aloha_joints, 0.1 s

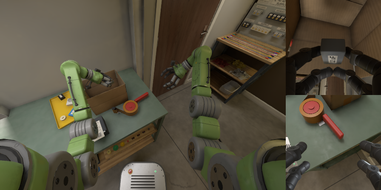R joints 12 30 57 22 105 -150 63, 617 -152 1061, -3 64 -77, 100 5 0, 85, tips 19 -50 147, 18 50 146, -18 50 146, -18 -50 146. L joints 19 12 47 66 82 -128 -92, 639 237 1043, 45 -45 -77, 70 71 -1, 29, tips 18 21 146, 18 -24 146, -18 -8 141, -18 8 142. Torso joints 723. Base. Head 0 52. Camera 110 0 1563, 61 0 -79, 0 -100 0
[0.333, 0.213, 0.820, 1.156, 1.432, -2.239, -1.609, 0.23, 0.018, 0.021, 0.146, 0.018, -0.024, 0.146, -0.018, -0.008, 0.141, -0.018, 0.008, 0.142, 0.211, 0.519, 0.998, 0.384, 1.833, -2.626, 1.104, 0.67, 0.019, -0.050, 0.147, 0.018, 0.050, 0.146, -0.018, 0.050, 0.146, -0.018, -0.050, 0.146, 0.723, 0.000, 0.000, 0.000, -0.001, 0.908]

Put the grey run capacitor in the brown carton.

[0.301, 0.208, 0.676, 1.178, 1.292, -2.045, -1.776, 0.11, 0.018, 0.009, 0.141, 0.018, -0.005, 0.139, -0.018, -0.006, 0.140, -0.018, 0.006, 0.141, 0.212, 0.518, 0.999, 0.383, 1.834, -2.627, 1.105, 0.68, 0.018, -0.050, 0.146, 0.018, 0.051, 0.146, -0.018, 0.050, 0.146, -0.018, -0.051, 0.146, 0.723, 0.000, 0.000, 0.000, -0.004, 0.907]
